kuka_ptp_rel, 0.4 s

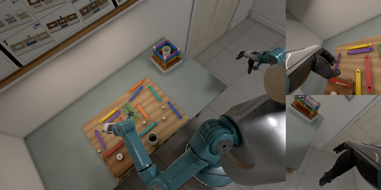R joints 13 17 -8 136 10 -103 18, 414 -228 169, 0 0 -100, 100 0 0, 96, tips 15 -12 123, 21 106 124, 4 106 125. L joints -30 49 46 112 29 -79 53, 298 641 157, 2 4 -100, -47 -88 -5, 24, tips 15 -28 124, 21 -67 126, 4 -66 125. Torso joints 340. Base. Camera -4 452 1070, 45 -4 -89, -31 -94 -12

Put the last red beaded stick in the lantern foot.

R: PTP_REL {A1 0.15, A2 0.00, A3 0.02, A4 0.14, A5 0.05, A6 -0.25, A7 0.02}
L: PTP_REL {A1 12.63, A2 3.87, A3 -15.41, A4 -2.34, A5 -7.95, A6 -13.02, A7 19.56}
L: GRIP(24.1)
SET_torso({t1 -1.0})
